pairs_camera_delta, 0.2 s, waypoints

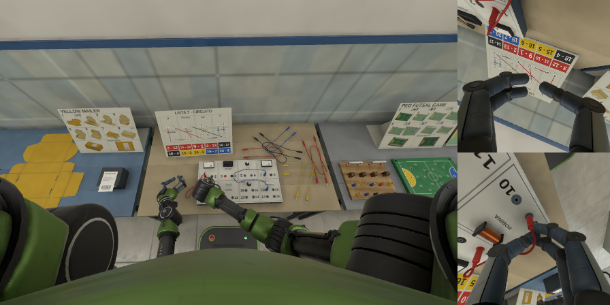R -140 226 930, -29 54 79, -39 68 -62, 0, tips 0 1 140, 12 7 142, -12 0 145. L -264 129 906, 18 -62 76, -96 7 28, 15, tips 0 17 130, 12 -15 131, -12 -16 131. Base. Head 0 62. Camera 1005, 0 -47 -88

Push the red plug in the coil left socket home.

R: position x=+5 y=+7 z=+11 rotation rx=+0.1 ry=+0.4 rz=-0.2 thumb thumb_x=+0 thumb_y=-7 thumb_z=+4 index index_x=+0 index_y=-2 index_z=+3 middle middle_x=+0 middle_y=-1 middle_z=+0 | L: position x=+0 y=-1 z=+1 rotation rx=-0.1 ry=+0.0 rz=+0.0 grip=+1 thumb thumb_x=+0 thumb_y=+0 thumb_z=+0 index index_x=+0 index_y=+0 index_z=+1 middle middle_x=+0 middle_y=+0 middle_z=+0 | base forward=+0 left=+0 turn_left=+0.0
